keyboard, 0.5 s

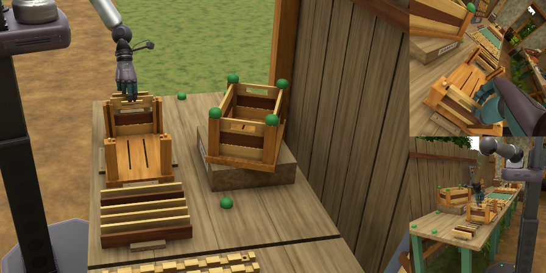R -266 794 1630, -1 100 0, 23 0 -97, 5, tips 14 36 124, 23 56 125, 5 56 125, -10 43 56, -22 42 51. Base. Camera 977, 0 51 86, 100 -1 0

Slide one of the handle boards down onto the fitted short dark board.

> f18 x5 thumb 0 -13 5 index 1 7 3 middle 0 7 4
